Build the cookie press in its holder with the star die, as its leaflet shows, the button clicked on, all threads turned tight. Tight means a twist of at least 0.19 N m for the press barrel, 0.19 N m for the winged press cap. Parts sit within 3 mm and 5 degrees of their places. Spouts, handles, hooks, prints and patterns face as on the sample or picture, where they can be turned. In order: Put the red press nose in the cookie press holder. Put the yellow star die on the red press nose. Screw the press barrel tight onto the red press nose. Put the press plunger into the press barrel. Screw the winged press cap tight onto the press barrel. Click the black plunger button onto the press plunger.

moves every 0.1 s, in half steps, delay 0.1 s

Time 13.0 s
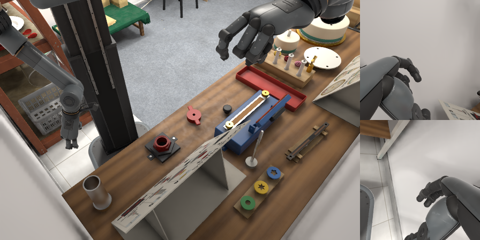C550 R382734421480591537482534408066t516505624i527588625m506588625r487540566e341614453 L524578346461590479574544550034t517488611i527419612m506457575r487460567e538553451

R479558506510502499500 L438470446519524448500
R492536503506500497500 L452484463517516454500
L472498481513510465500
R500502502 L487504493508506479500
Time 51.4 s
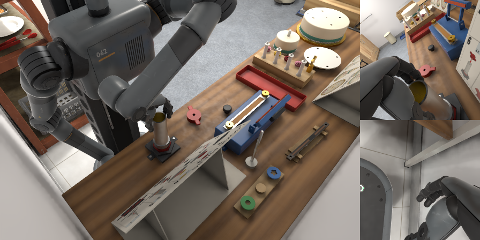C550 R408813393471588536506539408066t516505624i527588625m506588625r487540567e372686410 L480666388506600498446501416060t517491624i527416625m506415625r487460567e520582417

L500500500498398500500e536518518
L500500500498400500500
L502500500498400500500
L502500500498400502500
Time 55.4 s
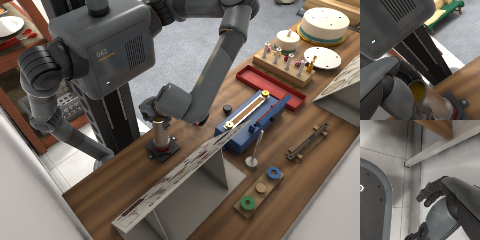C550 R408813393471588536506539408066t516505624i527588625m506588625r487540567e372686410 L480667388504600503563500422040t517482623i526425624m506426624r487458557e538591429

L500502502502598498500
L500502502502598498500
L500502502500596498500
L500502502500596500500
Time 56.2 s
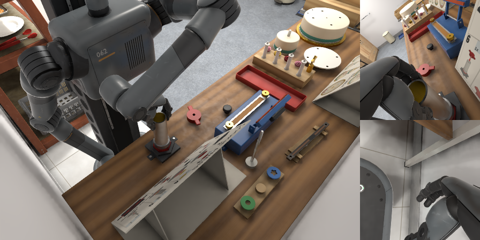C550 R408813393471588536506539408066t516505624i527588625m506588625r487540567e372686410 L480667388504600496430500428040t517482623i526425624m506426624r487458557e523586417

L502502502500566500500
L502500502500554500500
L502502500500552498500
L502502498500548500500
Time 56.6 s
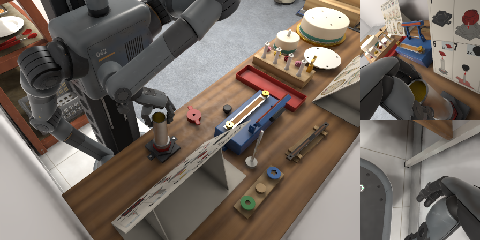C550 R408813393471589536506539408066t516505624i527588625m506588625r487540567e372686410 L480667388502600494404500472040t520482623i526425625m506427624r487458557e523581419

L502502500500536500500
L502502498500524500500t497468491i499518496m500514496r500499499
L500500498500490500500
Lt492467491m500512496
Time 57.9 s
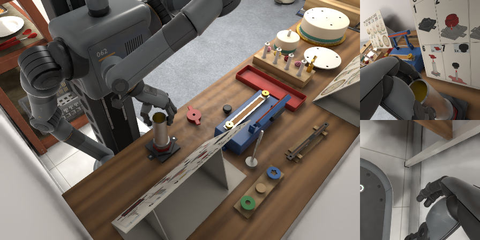C550 R408813393471588536506539408066t516505624i527588625m506588625r487540567e372686410 L480667388501600494400500491045t522485623i526423625m506426624r486457556e524580421

Lt497508500i501492500m500490500r500502504
Lt497508500m500488500r500503506
Lt497505500i500495500m500492500r500502507
Lt498501500m500498500r500501506
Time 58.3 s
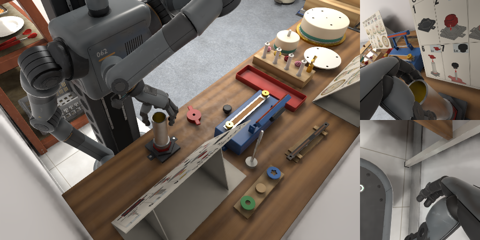C550 R408813393471588536506539408066t516505624i527588625m506588625r487540567e372685410 L480667388501600494400500491060t519492624i527416625m506415625r487459561e524580421

L500494500t498499500r500500504
L500482500r500500503
L500464502500498502500
L502442502498496504500e509468531
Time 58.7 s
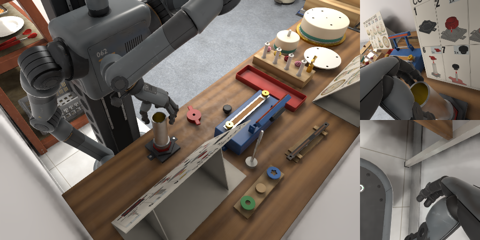C550 R408813393471588536506539408066t516505624i527588625m506588625r487540567e372685410 L480664388500600494400500491061t517492624i527415625m506415625r487460566e524579421

L511432507493482515500e520452558
L520434516487462533500e551468587
L530444523484448544500e575500603
L539456526487444548500e577520609
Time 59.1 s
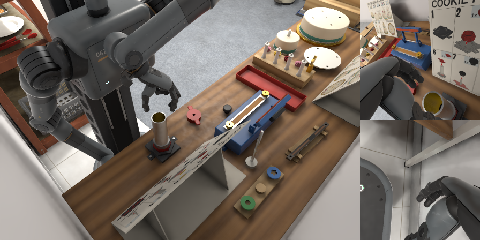C550 R408813393471589536506539408066t516505624i527588625m506588625r487540567e372685410 L482650390485598485406482472060t517492624i527415625m506415625r487460566e530572434

L545466528488442545500
L547472529488440543500e560542619
L551478531488438541500
L557480530488436537500
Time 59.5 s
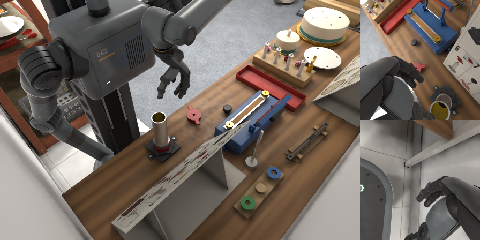C550 R408813393471588536506540408066t516505624i527588625m506588625r487540567e372685410 L491642396465586464439449439060t517492624i527415625m506415625r487460566e545578460

L561482528489434535500
L563486524491434533500
L564492518493436535500
L563496512494438537500
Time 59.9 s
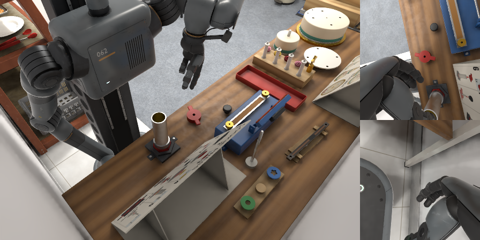C550 R408813393471588536506539408066t516505624i527588625m506588625r487540567e372685410 L505638401468573439491434426060t517492624i527415625m506415625r487460566e548586488

L563498506492438539500
L562500502490438543500
L562502496488442545500
L561506490486444546500
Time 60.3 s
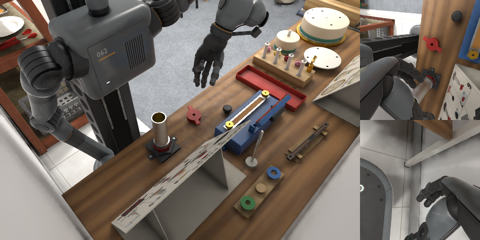C550 R408813393471588536506539408066t516505624i527588625m506588625r487540567e372685410 L519638402481560422546435439060t517492624i527415625m506415625r487460566e542592506

L563508484485446548500
L564510475483448550500
L567514465481448550500
L570518455477450551500
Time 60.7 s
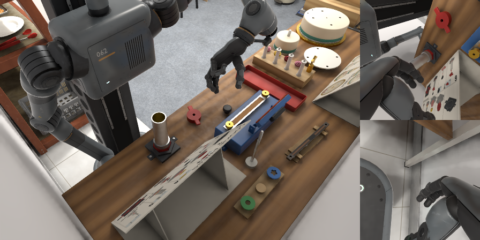C550 R408813393471589536506539408066t516505624i527588625m506588625r487540567e372685410 L534639397496546411586455474060t517492624i527415625m506415625r487460566e537594515

L571522443477452549500
L569528429478454542500
L559532428481460534500e534522456
L544532437486472525500e530518459
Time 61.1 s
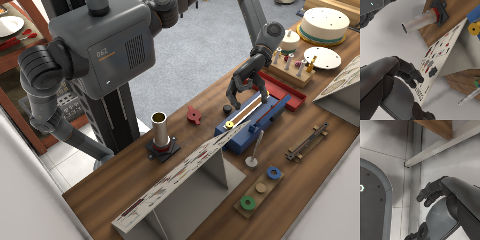C550 R408813393471589536506539408066t516505624i527588625m506588625r487540567e372685410 L551645384516533407598487512060t517492624i527415625m506415625r487460566e541598511

L525526453492482517500
L511520471497488510500
L502512484498494504500
hold
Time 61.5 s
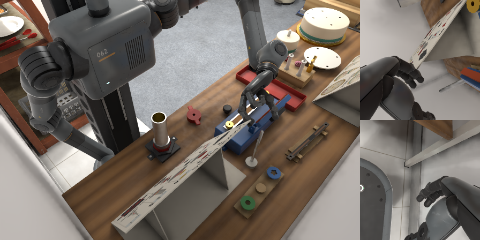C550 R408813393471588536506539408066t516505624i527588625m506588625r487540567e372686410 L557651375525531408597500526060t517492624i527415625m506415625r487460566e547602504

L498500498
hold
hold
L501504494508502503500t500494500i500505500m500506500
L503512490519504504500t500489500i499511500m500511500
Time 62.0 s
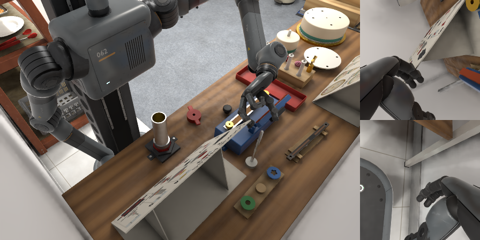C550 R408813393471588536506539408066t516505624i527588625m506588625r487540567e372686410 L557651375525532408597500526060t517492624i527415625m506415625r487460566e547603503

L503528488520504504500t500488500i499511500m500512500
L503542488519504504500t500489500i499512500m500511500
L501546492t500496500i499506500m500505500
L502542498t500498500i500505500m500504500
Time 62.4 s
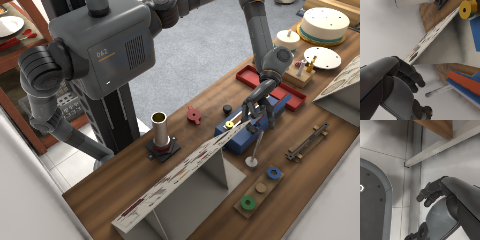C550 R408813393471588536506539408066t516505624i527588625m506588625r487540567e372686410 L557658372521545413597500523034t517479624i526428625m506428625r487460566e550603498

L500532502t500497500
L498522500t500494499i500505499m500504499
Lt500499500i500500499m500501500
Lt500499500i500499500
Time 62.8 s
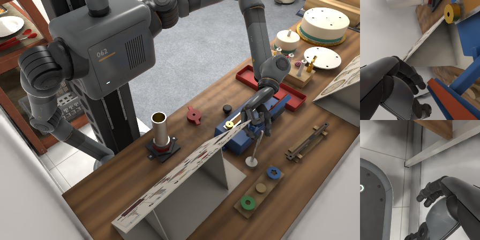C550 R408813393471588536506539408066t516505624i527588625m506588625r487540567e372686410 L557665372520545413597500523026t517475623i525433624m506432624r487460566e551606496

hold
L500500502m500499500
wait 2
Lt500495500i499505500m500505500
hold
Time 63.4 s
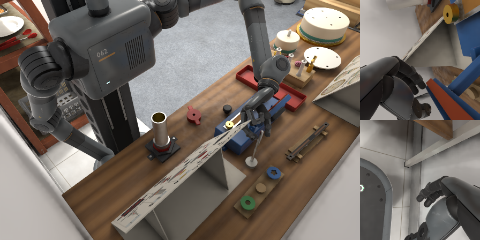C550 R408813393471588536506539408066t516505624i527588625m506588625r487540567e372686410 L557665373521545413597500523028t517475624i526431625m506431625r487460566e551606496

Li499506500m500505500
Lt500496500i499506500m500505500
Lt500496500i499506500m500505500
Lt500496500i499506500m500505500
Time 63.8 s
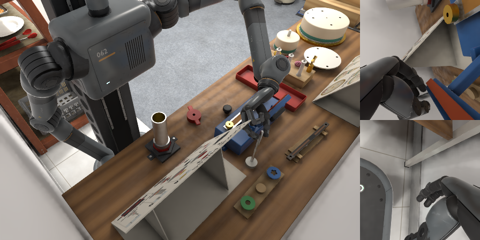C550 R408813393471588536506539408066t516505624i527588625m506588625r487540567e372686410 L557665373521545413597500523015t517470624i525438625m506438625r487460566e551606496

Lt500496500i499506500m500505500
Lt500496500i499506500m500505500
Lt500496500i499507500m500505500
Lt500499500i500503499m500501500
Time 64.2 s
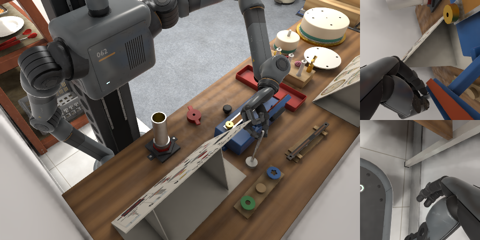C550 R408813393471588536506539408066t516505624i527588625m506588625r487540567e372686410 L557665373521545413597500523006t517466624i524444626m506443625r487460566e551606496

Lt501490497i500506498m500504498r500500499
Lt502481493i499509495m500507495r500500497
Lt503474489i499510494m500510494
Lt503476490r500500497
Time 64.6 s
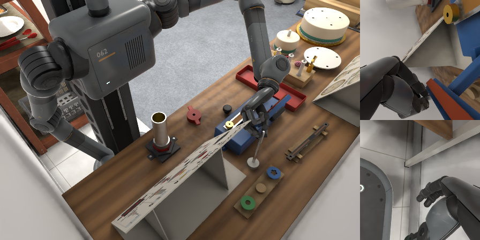C550 R408813393471588536506539408066t516505624i527588625m506588625r487540567e372686410 L557665373521545413597500523003t517465624i524447625m506444624r487460565e551606496

L500494500t503476491i499512495m500512495r500500497
L500482500t503481493i499507498
L500464500t502486495i500505498m500511495r500500497
L498446500t500488496i499507497r500500497
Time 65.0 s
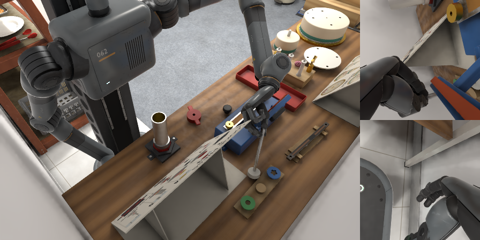C550 R408813393471588536506539408066t516505624i527588625m506588625r487540567e372686410 L558662373521545413597500523000t518461622i524449624m506444625r487460561e551605496

L494426503t500487495
L493410507500502500500t500484494i499509497m500511494r500499497
L489400513t501481492i499509496m500512494e480462522
L482398520t501480492i499510496
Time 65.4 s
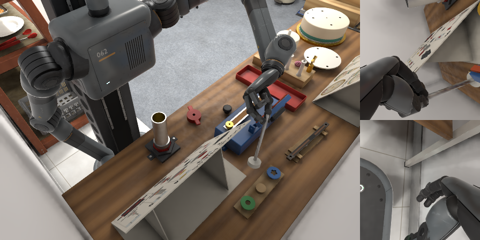C550 R408813393471588536506539408066t516505624i527588625m506588625r487540567e372686410 L557645374520545413597500522000t518461623i524450624m506445625r487459558e548600499

L474398525500502500500m500513494r500499499
L469402529500504500500m500513493
L461408534500506500500t501480492r500499499
L453414537500506500500
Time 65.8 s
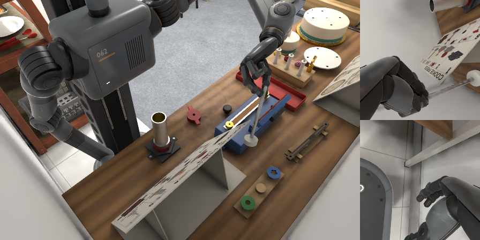C550 R408813393471588536506539408066t516505624i527588625m506588625r487540567e372686410 L551623379519545413598500521000t518461623i524450624m506445625r487458557e543594507

L443420538500508502500
L436426539500510502500
L427434537500512500500
L419444536500516500500
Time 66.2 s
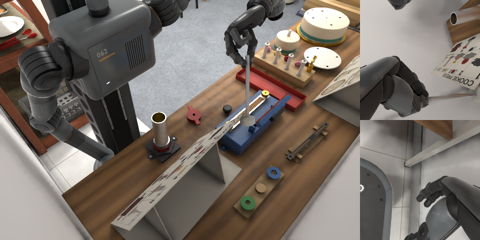C550 R408813393471588536506539408066t516505624i527588625m506588625r487540567e372686410 L537606388513545412599500515000t517461623i524451624m506445625r486457556e537592514

L413454531500520500500
L406466526500524500500
L403480518500528502500t501483494i499508497m500512494
L402492508500532502500t503482493i499510496
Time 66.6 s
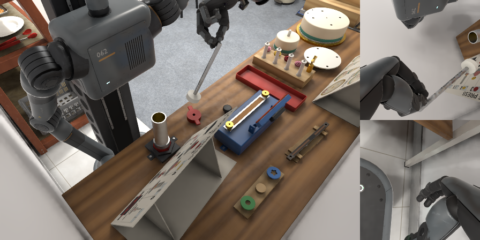C550 R408813393471588536506539408066t516505624i527588625m506588625r487540567e372686410 L517597394500545411600500500000t516459622i524450624m506452622r486457556e533592518

L403506500500538500500t503481492i499511495
L423516494500534500500m500506497
L463512494500518502500t503481492
hold
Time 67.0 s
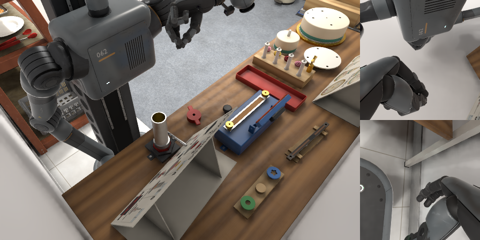C550 R408813393471588536506539408066t516505624i527588625m506588625r487540567e372686410 L498598393478546414597500475000t516458622i524450624m506452622r486457556e537590512

hold
L500500502t503486494i499508496m500504498r500499499
Lt501495498i500504499m500500501r500499498
L500502500502500500500t501499499i500501499m500498501
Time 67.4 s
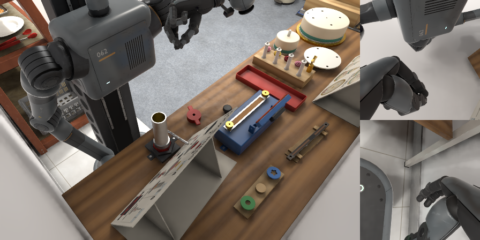C550 R408813393471588536506539408066t516505624i527588625m506588625r487540567e372686410 L498598394477545414597501475000t516458622i524449624m506451622r486457555e538590512

L509510511508498501500t500504500i500496501m500493502r500501501
L521524524515496505500t500513501i501486501m500484502r500501506
L530544537525492510500t500519501i502480502m500479502r500502508
L533564545538490514500t500517501i502481500m500483500
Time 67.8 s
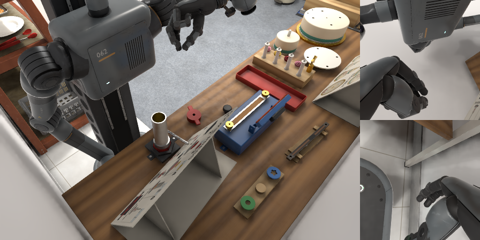C550 R408813393471588536506539408066t516505624i527588625m506588625r487540567e372686410 L500602397478552417597505477008t516465623i525441625m506441625r487458558e536590514

L528580541546488519500i501489499r500502507
L518592536551486525500i500496499r500501505
L505600528553486529500m500499500
L494604519552486533500i500501500
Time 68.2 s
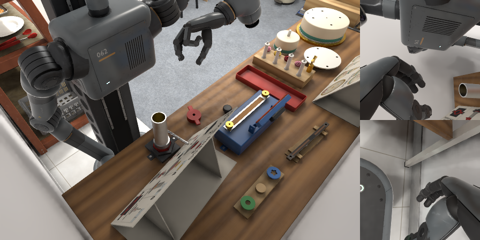C550 R408813393471588536506539408066t516505624i527588625m506588625r487540567e372686410 L505622407474573437596528493035t516479623i526427625m506428624r487460566e534593518

L485604510546486534500t501500500
L476604504537488530500
L470604499531490529500
L467604493527490527500t500499500e538522456
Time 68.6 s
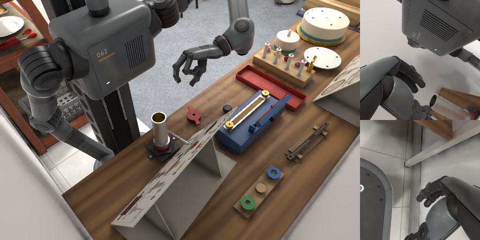C550 R408813393471588536506539408066t516505624i527588625m506588625r487540567e372686410 L500645410459582459585550514035t517479623i526428625m506428625r487460566e538596514

L465604489522492522500
L465604487516494519500
L469602489512494515500
L473598489509496511500
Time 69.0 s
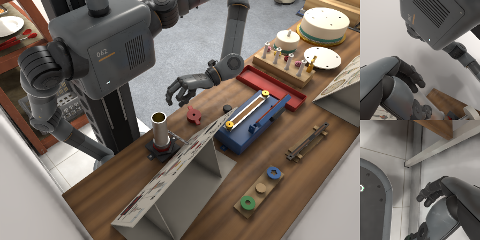C550 R408813393471588536506539408066t516505624i527588625m506588625r487540567e372685410 L492669408446579469574561527034t517478623i526428625m506428625r487460566e547603503

L481584492507496505500
L489564495504498504500
L496544496e508524477
L498530498500498500500e505512487
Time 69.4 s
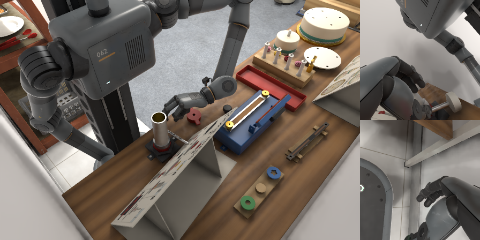C550 R408813393471588536506539408066t516505624i527588625m506588625r487540567e372685410 L488685407442577472570564531034t517478623i526428625m506428625r487460566e552614494

L500516500
hold
hold
hold
L488512499498500498500i500502500
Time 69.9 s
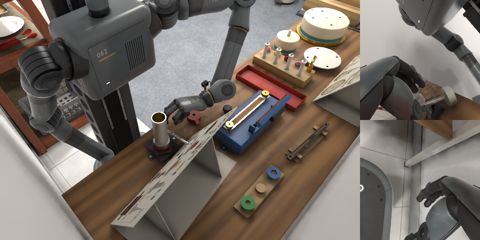C550 R408813393471588536506539408066t516505624i527588625m506588625r487540567e372686410 L488689407443577472570564532034t517478623i526428625m506428625r487460566e553616492

L476528498496498496500t500494499i500505499m500503499r500500499
L475530494t500498500i500503500m500502500r500500501
L479524492t500496499i500503499r500501500
L485520491t501489498i499506499m500506499r500500498
